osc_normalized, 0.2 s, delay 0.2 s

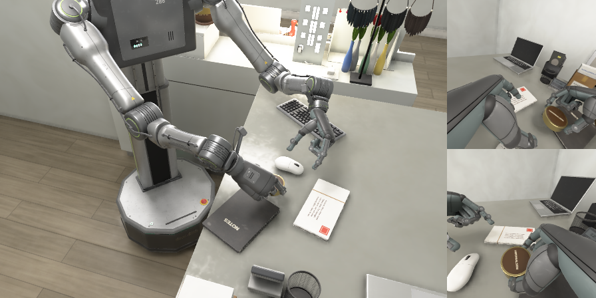R 786 125 79, -19 52 -83, 94 34 0, 43, tips 18 14 148, 18 97 149, 7 54 75, -12 51 66, -26 50 61. L 763 263 126, 13 -73 -68, -98 -18 0, 61, tips 18 -2 148, 18 -110 150, 8 -52 88, -12 -48 78, -25 -47 71. Camera 1367 -369 944, -64 35 -69, 48 88 1

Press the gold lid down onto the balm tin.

[0.034, -0.246, -0.120, 0.000, 0.000, 0.000, 0.51, 0.000, 0.000, 0.000, 0.000, 0.000, 0.000, 0.000, 0.000, 0.000, 0.000, 0.000, 0.000, 0.000, 0.000, 0.000, -0.008, 0.058, 0.049, -0.025, 0.000, 0.010, -0.10, 0.000, 0.000, 0.000, 0.000, 0.000, 0.000, 0.000, 0.000, 0.000, 0.000, 0.000, 0.000, 0.000, 0.000, 0.000]
